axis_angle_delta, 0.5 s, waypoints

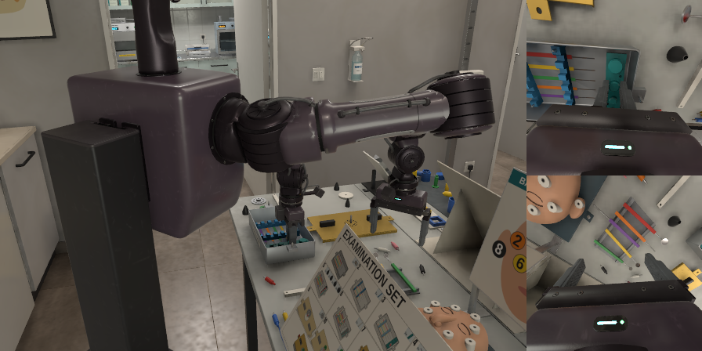R 458 -352 163, 0 0 -100, 0 100 0, 110. L 460 -47 51, -1 -1 -100, -70 -71 1, 19. Base. Camera -494 -593 709, 77 52 -38, 55 -84 -3

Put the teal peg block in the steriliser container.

right position: 0.0 -0.1 -0.1; rotation: -0.67 0.74 -0.04 0.4
left position: 0.0 -0.1 -1.0; rotation: 0.55 -0.10 -0.83 0.7; gripper: 0.0
base: 0.0 0.0 0.0
